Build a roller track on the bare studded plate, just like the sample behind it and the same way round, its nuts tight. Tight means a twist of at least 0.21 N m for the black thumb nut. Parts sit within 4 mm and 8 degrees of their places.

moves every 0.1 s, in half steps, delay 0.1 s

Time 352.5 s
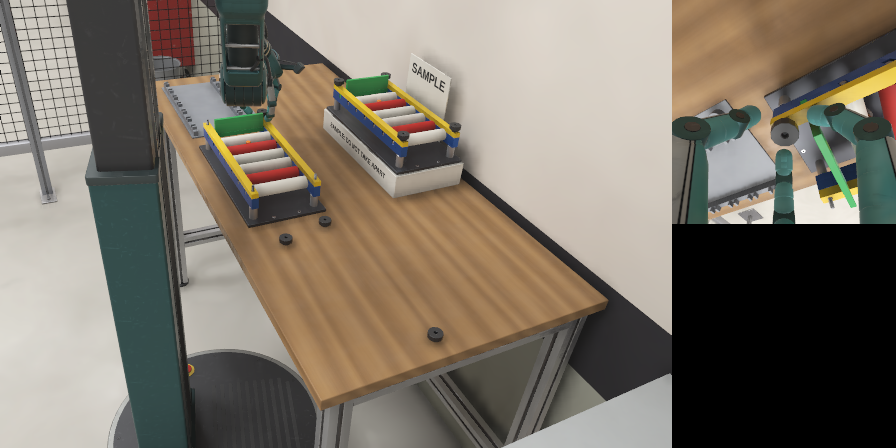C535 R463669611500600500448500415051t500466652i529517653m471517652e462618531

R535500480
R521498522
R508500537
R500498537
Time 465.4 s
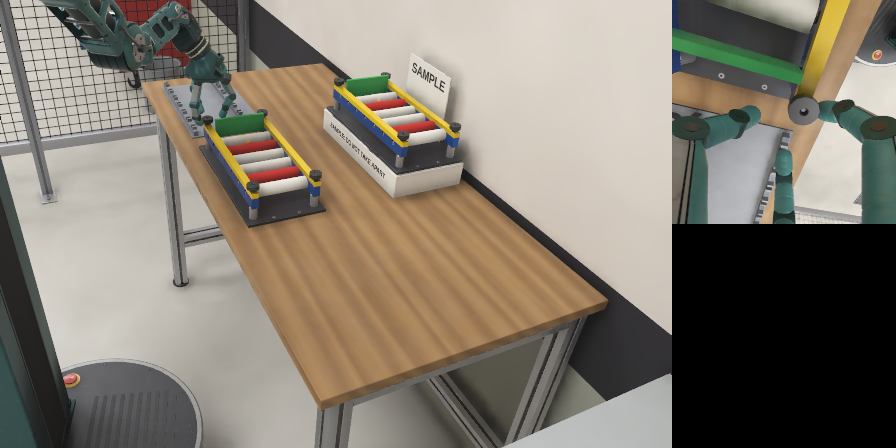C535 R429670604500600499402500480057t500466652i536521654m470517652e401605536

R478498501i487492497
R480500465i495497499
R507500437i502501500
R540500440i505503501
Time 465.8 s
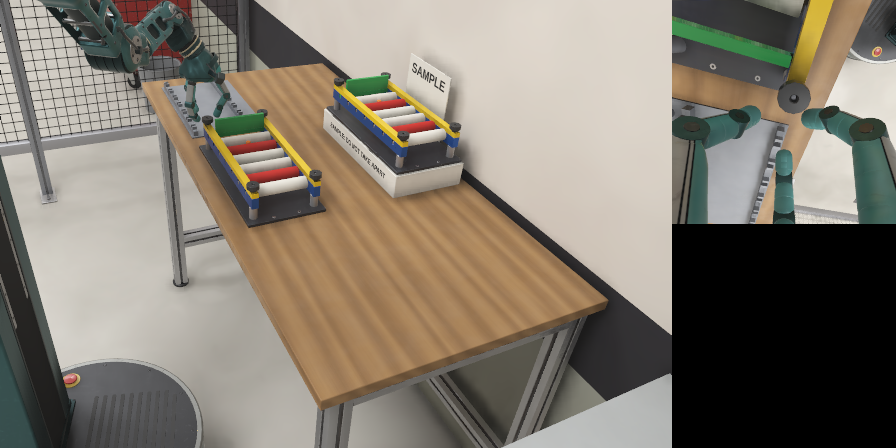C535 R426670602500600500402500480048t500466652i524514651m470517652e399606535

R561500479
R552500515
R513502532
R482502529
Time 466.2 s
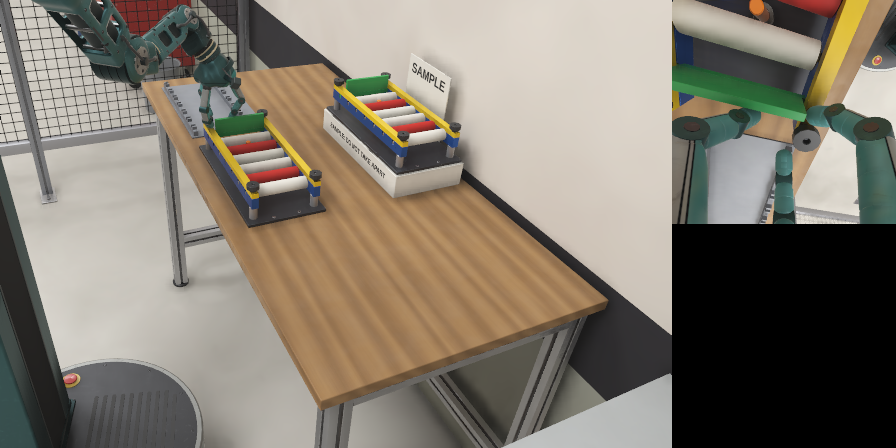C535 R436669599500600500402500480051t500466652i529517652m470517652e404609530

R473498516
R470498513
R474500520i492495499
R478500529i491495498
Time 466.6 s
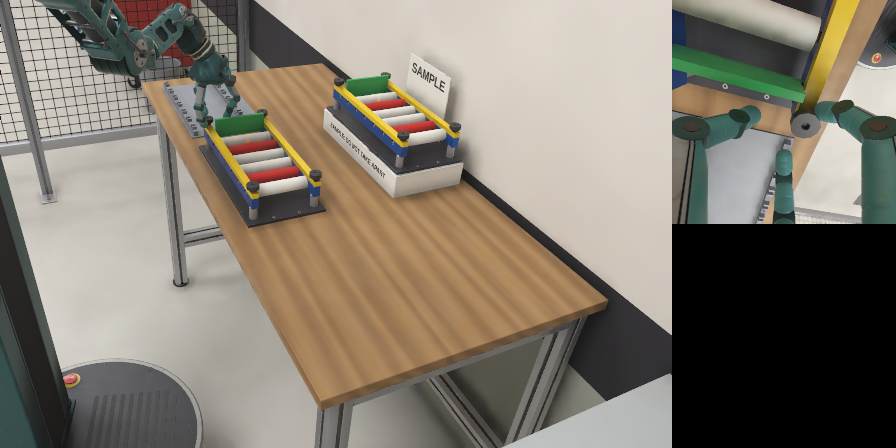C535 R431669601500600499402500480057t500466652i536521653m470517652e402607534

R478500540i489494498
R479500527i487493497
R479500480i488493497
R489500441i499499500
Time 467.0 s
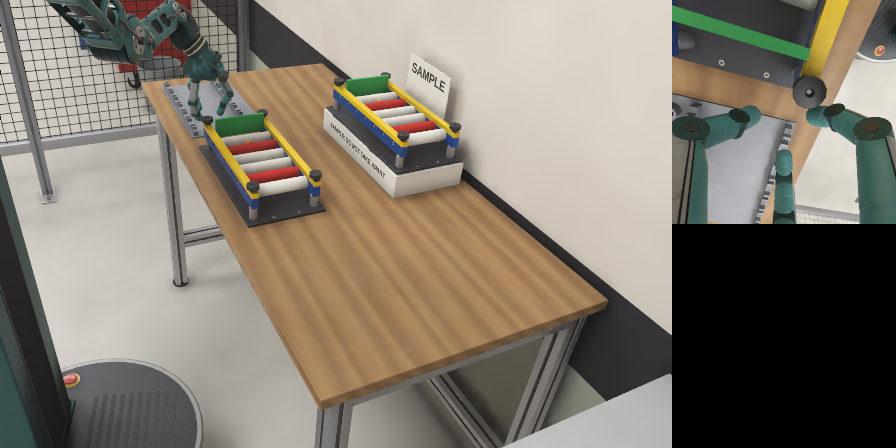C535 R426670606500600500402500480050t500466652i527515652m470517652e400603539

R515498437i503502501
R532498458i505503501
R523502483
hold
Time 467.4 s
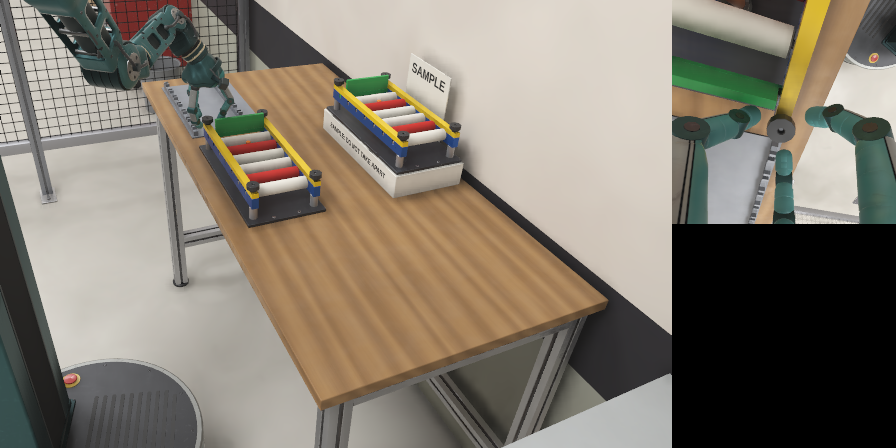C535 R430669595500600500402500480051t500466652i528516652m470517652e400612528

R500502502
hold
R508496500
R532494507
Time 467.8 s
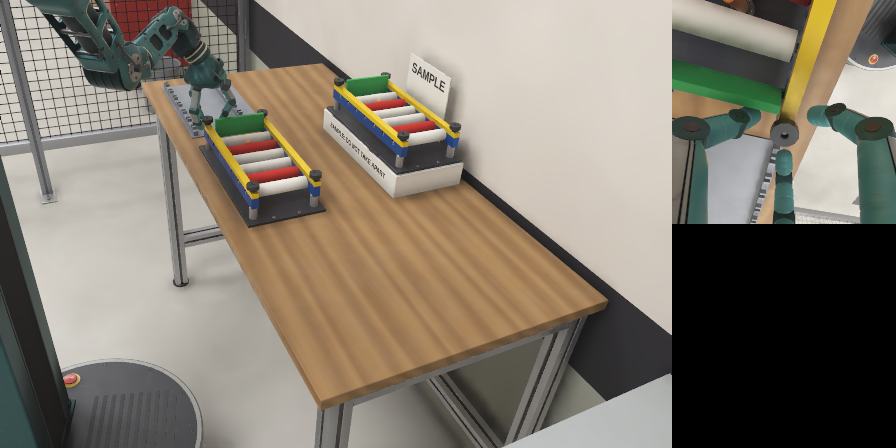C535 R430670596500600500402500480052t500466652i529517652m470517652e401612527

R539496518
R511500530
R482500532
R476498520
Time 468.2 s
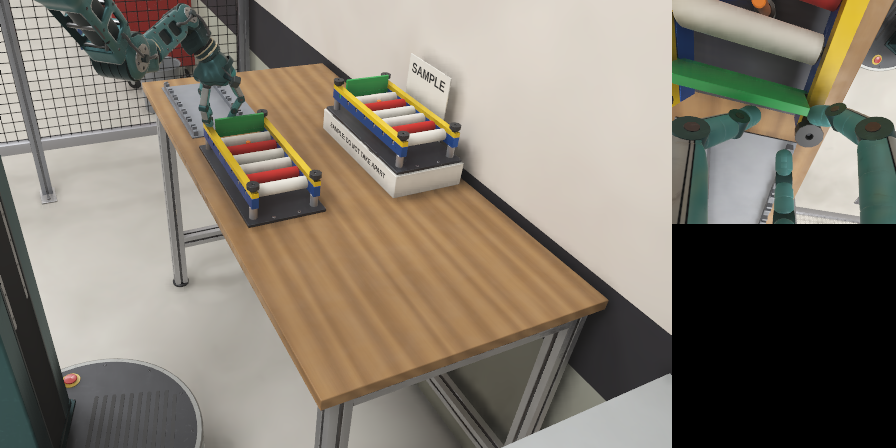C535 R435669600500600499402500480054t500466652i532518652m470517652e403608532

R472498514i495497500
R475498518i492495499
R479500527i490494499
R485500536i489494498
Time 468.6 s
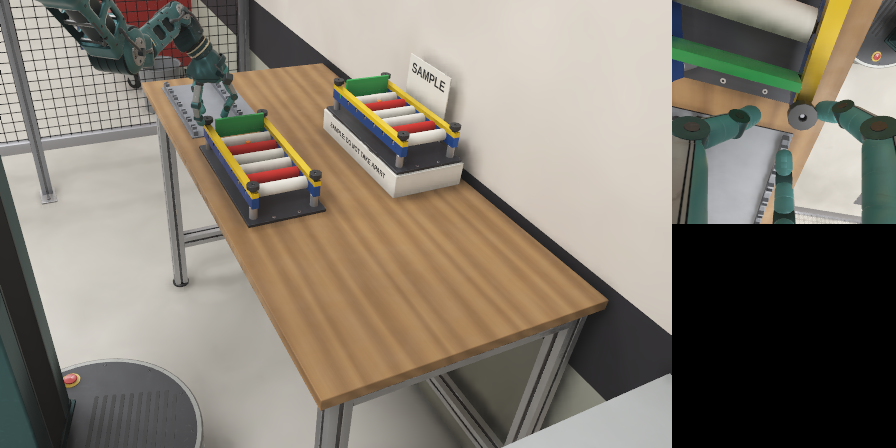C535 R430669602500600499402500480057t500466652i537521654m470517652e402607534

R486500530i488493498
R478498501i488493497
R480500465i497498499
R509500437i503502500
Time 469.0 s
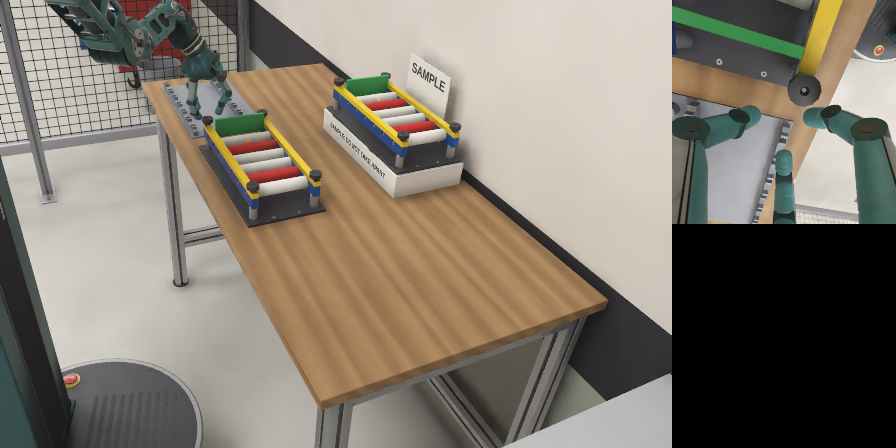C535 R425669605500600500402500480048t500466652i525514651m470517652e400604538

R540500440i505503501
R561500479
R552500515
R515500532
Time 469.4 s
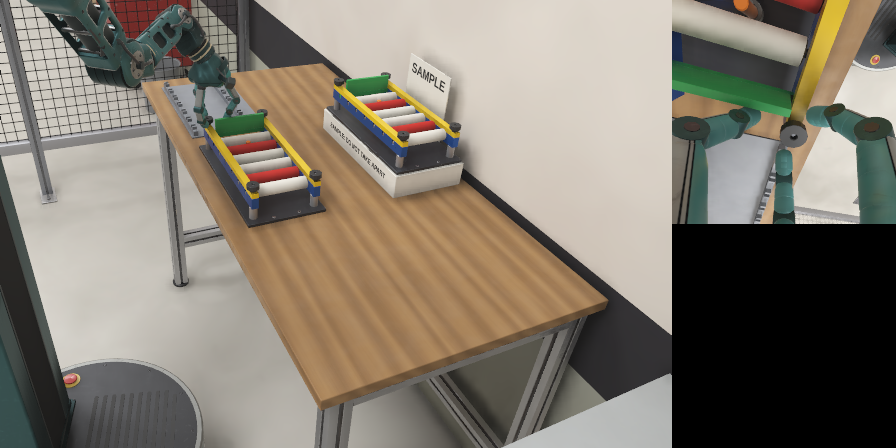C535 R434669597500600500402500480051t500466652i529517652m470517652e402611529

R482502529
R473498516
R470498513
R473500518i492495499
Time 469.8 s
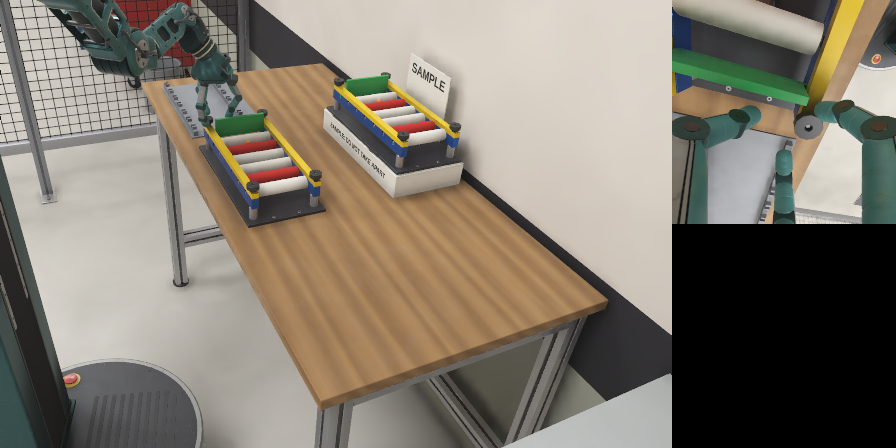C535 R433669601500600499402500480057t500466652i536521653m470517652e403607533

R480500529i490494499
R486500538i489494498
R486498530i487493498
R478498501i487493497
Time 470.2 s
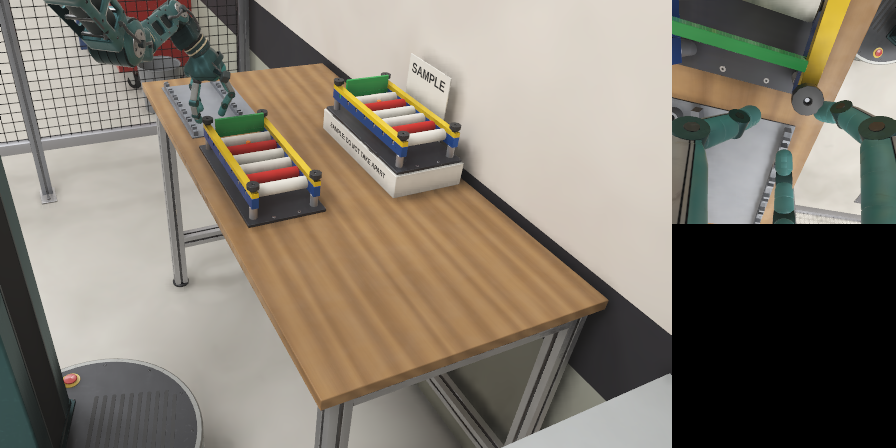C535 R428669606500600499402500480054t500466652i533519653m470517652e401604537

R480500465i496498499
R509500437i503502500
R540500440i505503501
R558502477
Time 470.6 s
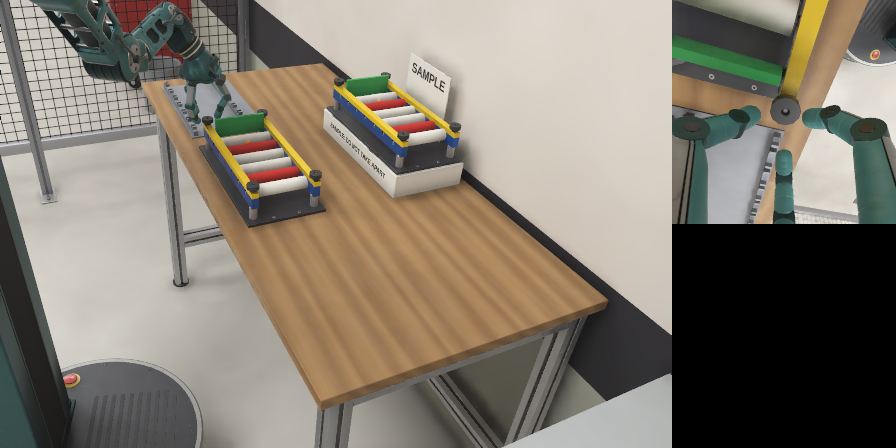C535 R428669598500600500402500480049t500466652i526515652m470517652e400609531

R552500515
R515500532
R482500529
R471500517
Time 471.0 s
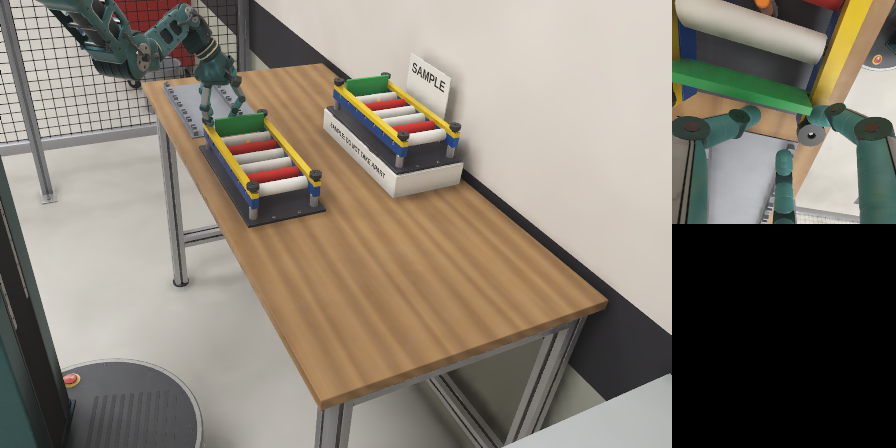C535 R435669600500600499402500480053t500466652i531518653m470517652e404608532

R470498515
R474500520i492495499
R480500529i491495498
R485500536i489494498
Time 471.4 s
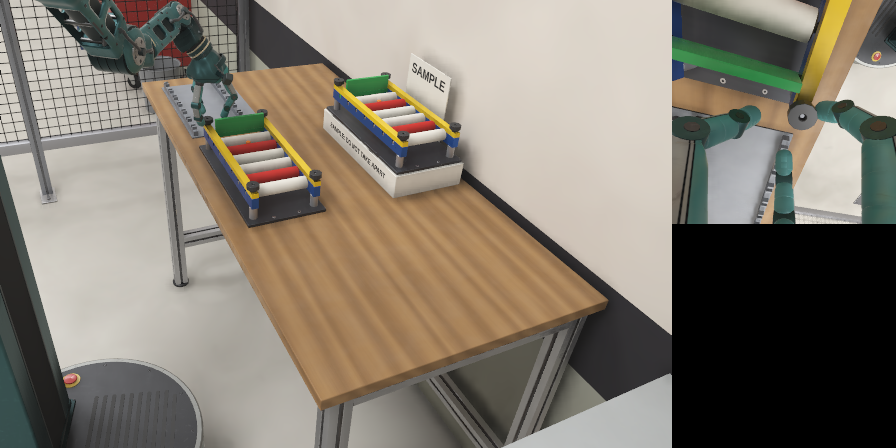C535 R430669602500600499402500480057t500466652i537521654m470517652e402606534

R486498530i488493497
R478498501i488493497
R480500465i496498499
R509500437i503501501
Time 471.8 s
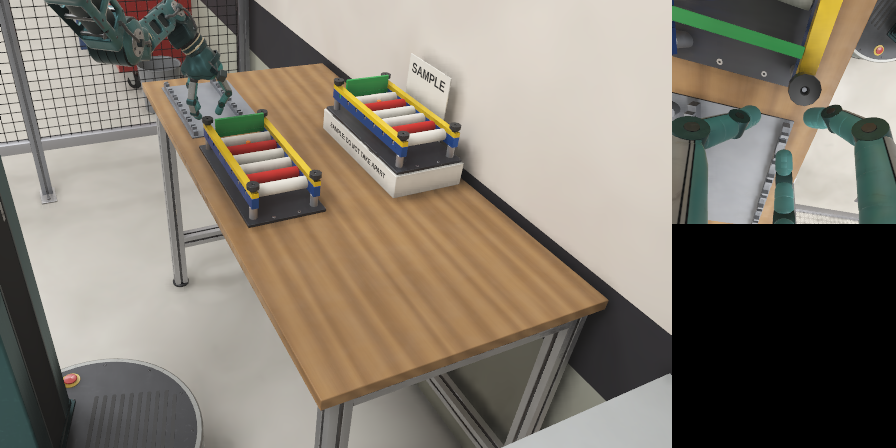C535 R425669605500600500402500480048t500466652i525514651m470517652e400604538

R540498440
R558500477i504502501
R552502515
R515502532
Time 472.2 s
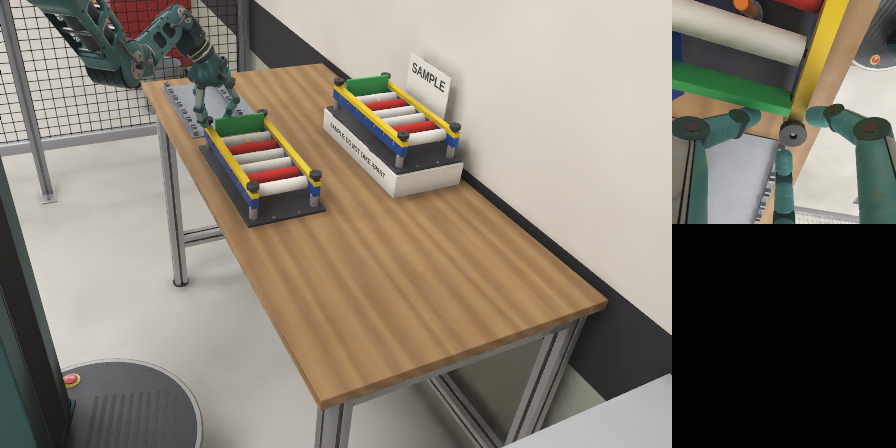C535 R434669597500600500402500480051t500466652i528516652m470517652e402611528

R482500529
R473498516
R470498515
R474500520i492495499
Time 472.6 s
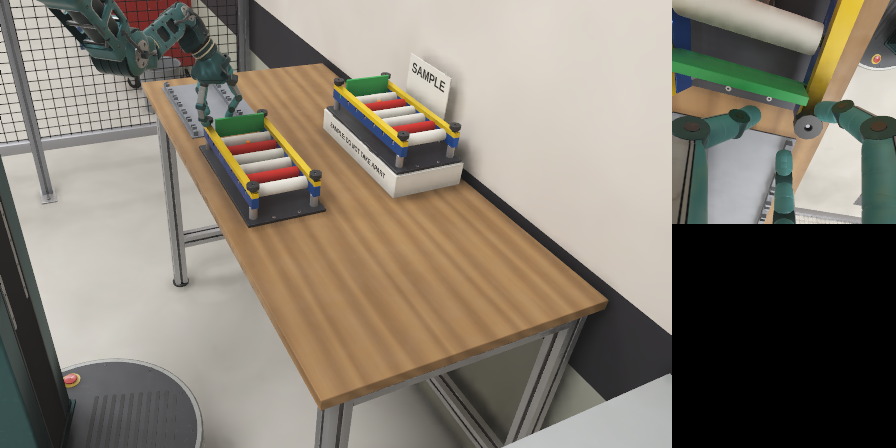C535 R433669601500600499402500480057t500466652i536521653m470517652e403607533

R480500529i491495498
R485500536i489494498
R486498530i488493498
R478498501i487493497
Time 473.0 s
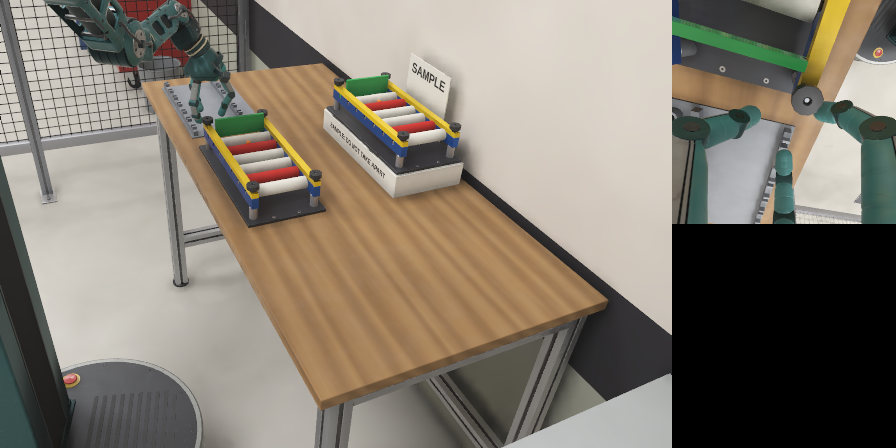C535 R428669606500600499402500480054t500466652i533519653m470517652e401604537

R480500465i496497499
R509500437i502501500
R540498440i505503501
R559500479
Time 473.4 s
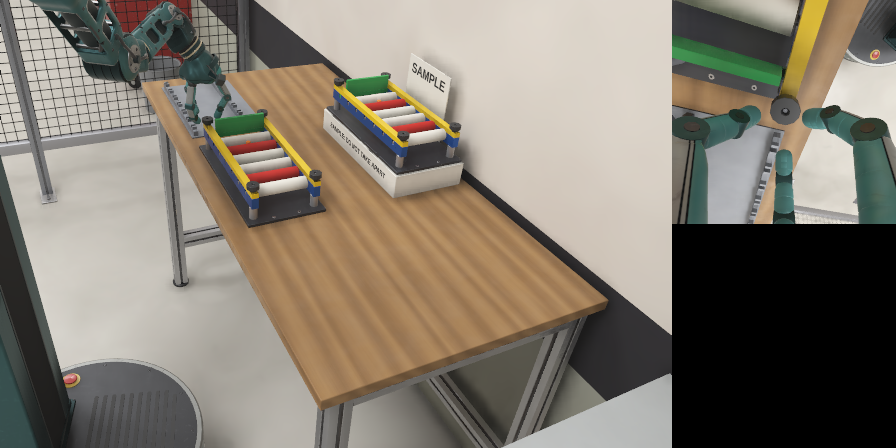C535 R428669598500600500402500480049t500466652i526515651m470517652e400609531

R552502515
R515502532
R482500529
R473498516
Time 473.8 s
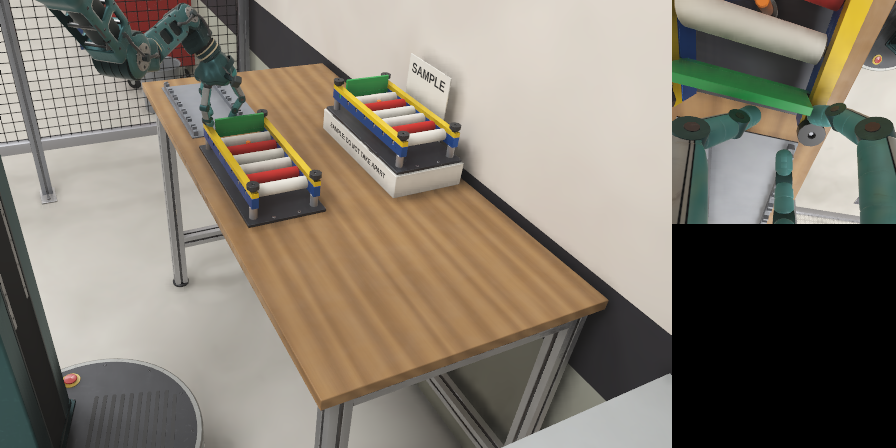C535 R435669600500600499402500480054t500466652i532518653m470517652e404608532

R470498513
R475500518i492495499
R478500529i490494499
R478500540i489494498
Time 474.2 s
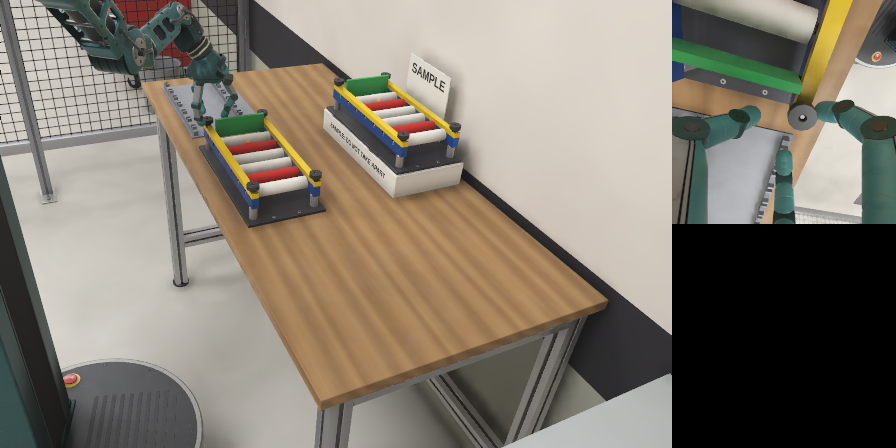C535 R430669602500600499402500480057t500466652i537521653m470517652e402607534

R479498527i487493498
R479498480i489494497
R489500441i499500500
R515500437i504502501
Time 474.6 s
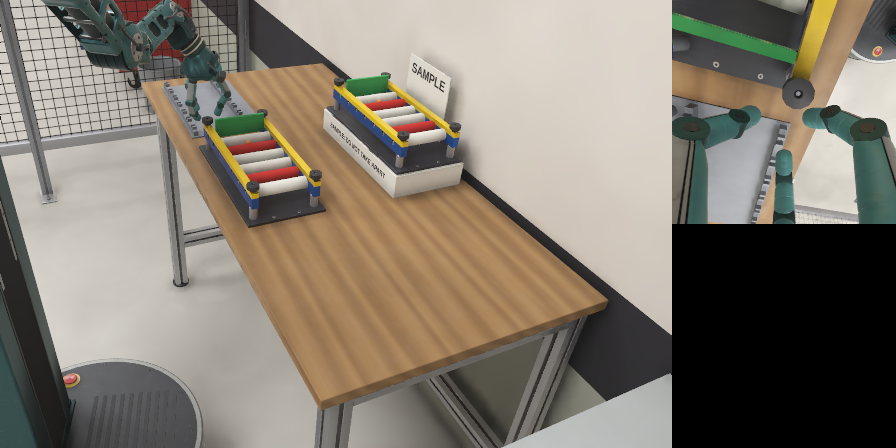C535 R425669603500600500402500480048t500466652i524514651m470517652e400605536

R532498456
R522500481
Ri502501500
R501502504
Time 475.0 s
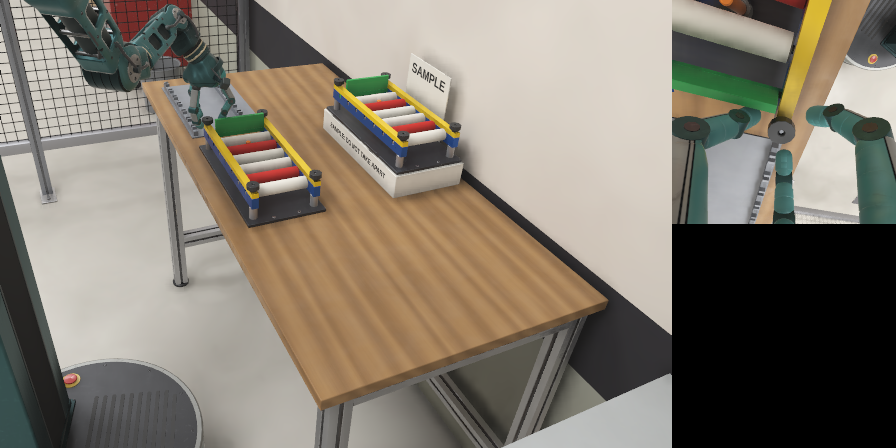C535 R430669595500600500402500480051t500466652i529517653m470517652e401612527

hold
R509498502
R535500509
R541500520
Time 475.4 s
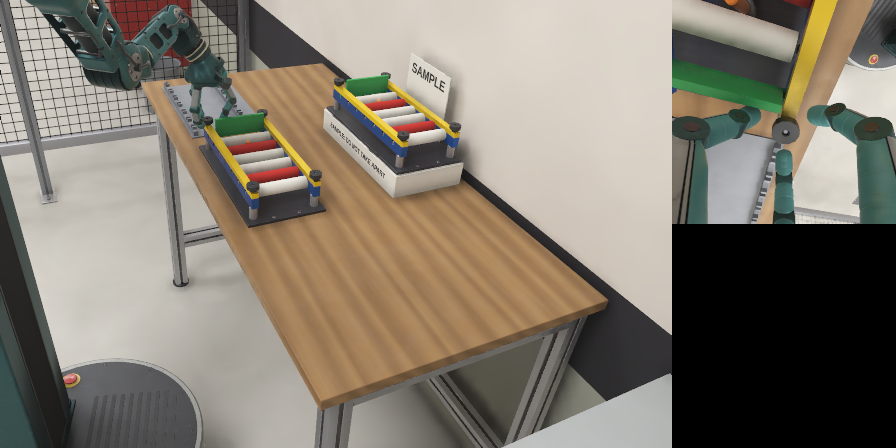C535 R431669596500600500402500480052t500466652i530517652m470517652e401612527

R513502530
R482500532
R474498520
R472498514i495497499
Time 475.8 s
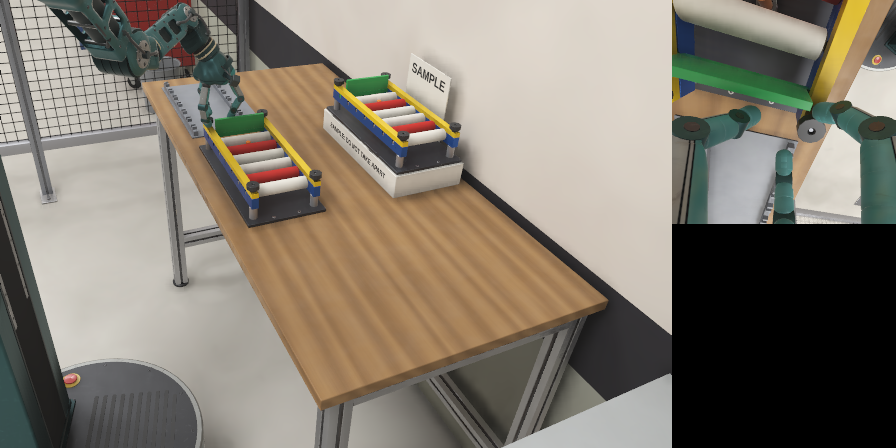C535 R434669601500600499402500480057t500466652i536521653m470517652e403607533

R475500518i491495498
R479500527502502500500i489494498
R485500536i488493498
R486498530i486492497
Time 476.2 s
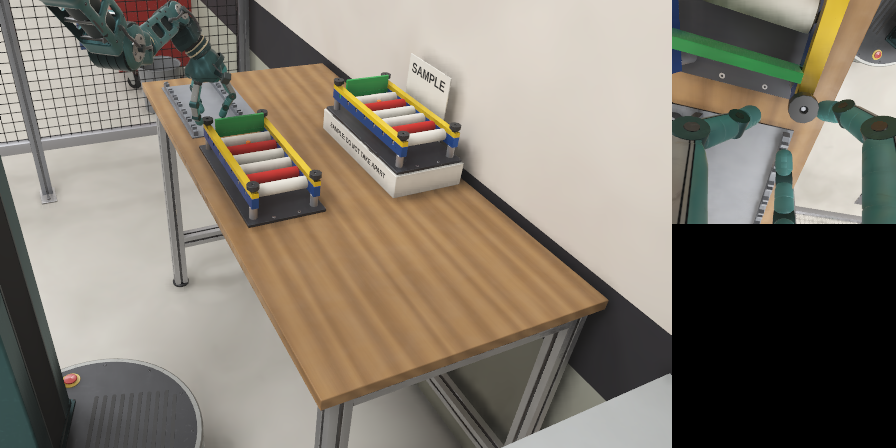C535 R429669604500600499402500481057t500466652i537521653m470517652e401605536

R478498503i486492497
R481500467i496498499
R509500437i503502501
R540500438i506503501
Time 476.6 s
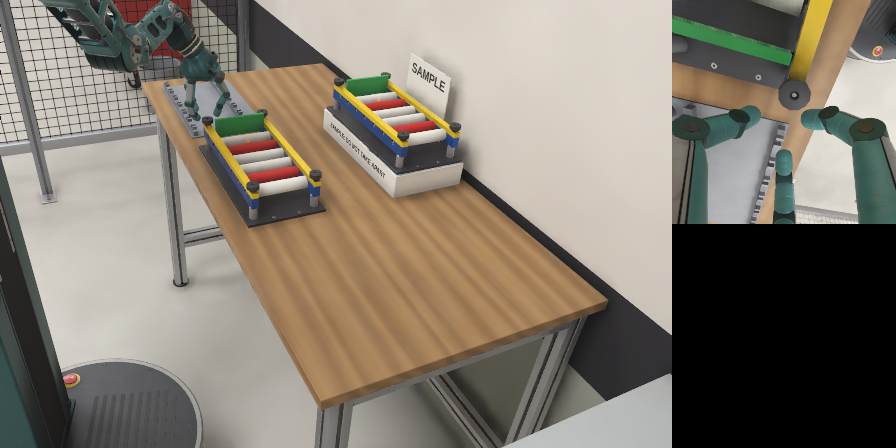C535 R426669602500600500402500481047t500466652i524514651m470517652e399606535

R560502477i505503501
R552500515
R515500532
R480502529
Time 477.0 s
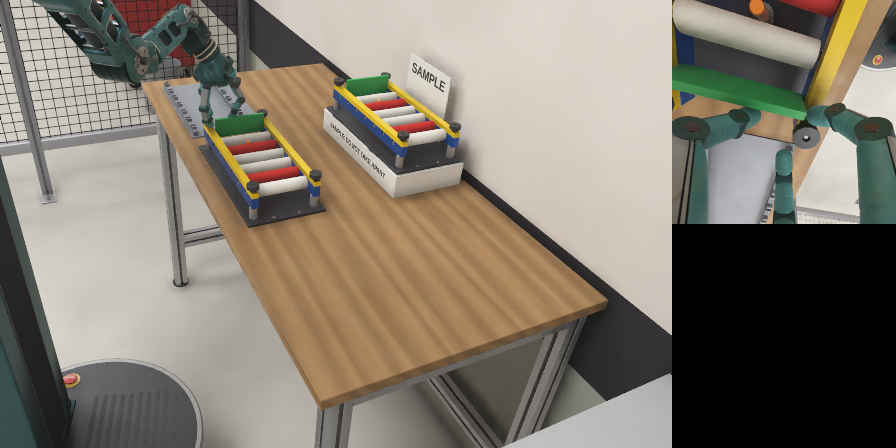C535 R436669599500600500402500481052t500466652i529517652m470517652e403609530

R471500517
R470498513i495497500
R472498520i492495499
R474500532i490494498
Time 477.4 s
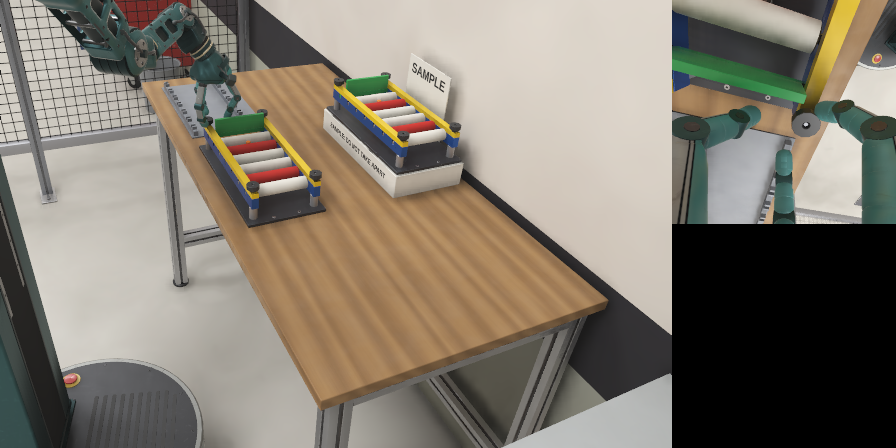C535 R432669601500600499402500480057t500466652i537521654m470517652e402607534

R476500540i488493498
R479498527i486492497
R479500480i489493497
R489500441i499500500
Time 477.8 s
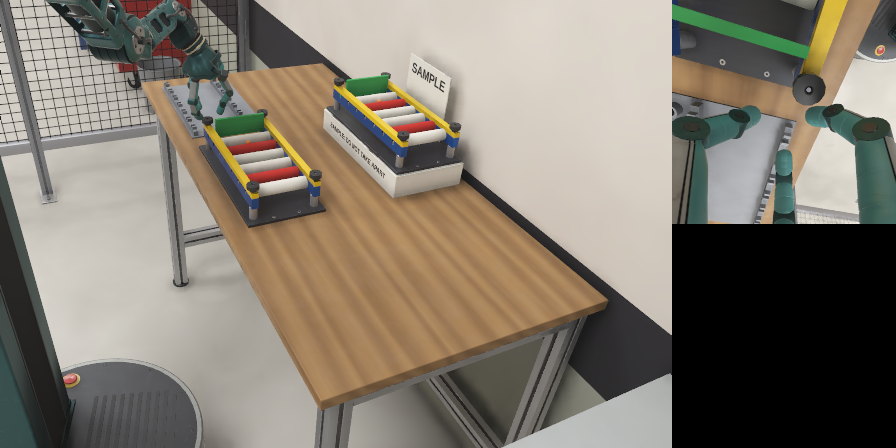C535 R426669607500600500402500481049t500466652i526515652m470517652e400603539

R515498437i504502501
R532498456
R522502481i504502501
hold
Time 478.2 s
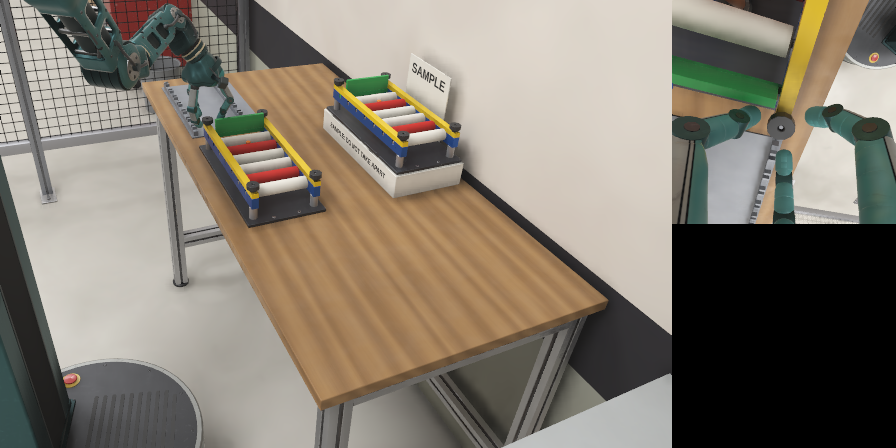C535 R430669595500600500402500481051t500466652i528516652m470517652e400612528

hold
hold
R500498498
hold
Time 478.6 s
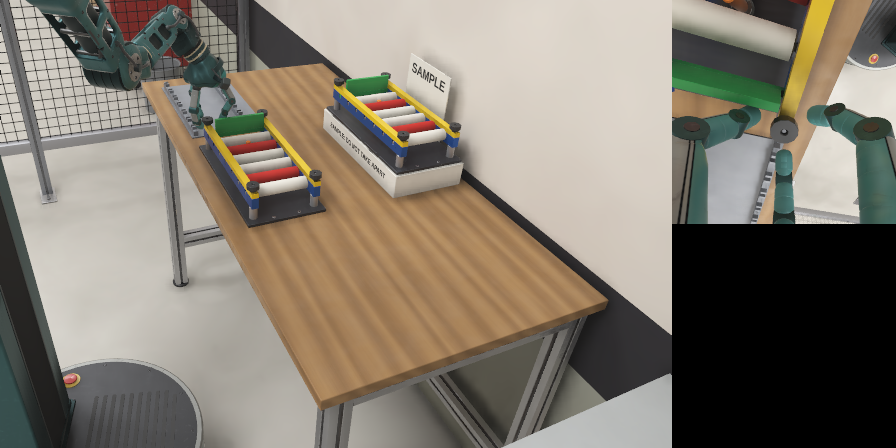C535 R430669596500600500402500481052t500466652i529517653m470517652e401612527

hold
R500500500
hold
hold
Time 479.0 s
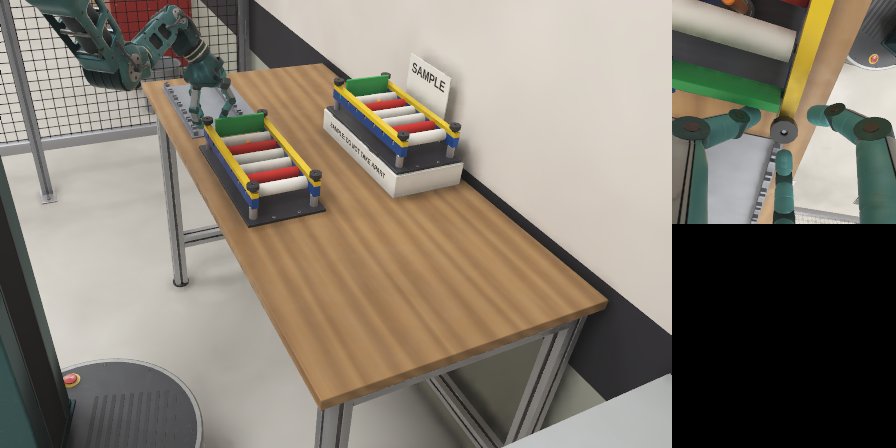C535 R430669595500600500402500481052t500466652i529517653m470517652e401612527

R500500498500470500500t500504500i496498500m504498500
R500500498500440500500t500505500i495497500
R502500498500428500500m504498500
R502498500500430500500t500505500i495497500m504498500
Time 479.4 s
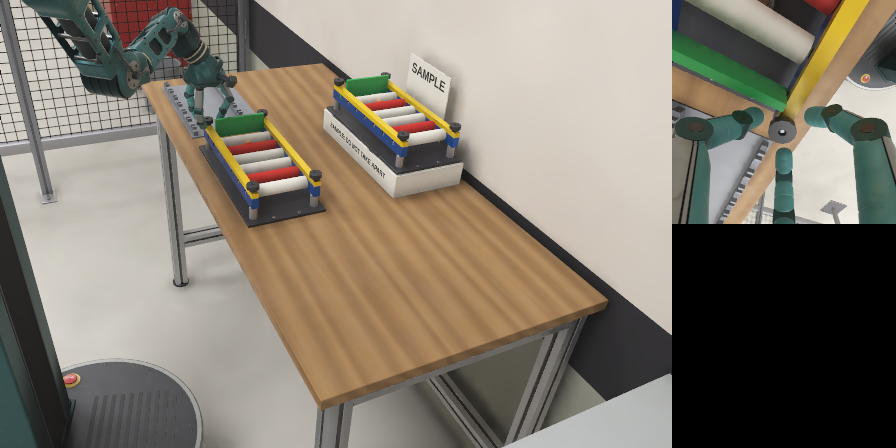C535 R430669595500600500411500454044t500470652i526515653m473515652e401614524

R502500500500430500500t500505500i495497500m504498500
R500500500500434500500i495497500m504498500
R500500502502458500500t500505500i495497500m504498500
Rt500504500i495497500m504498500
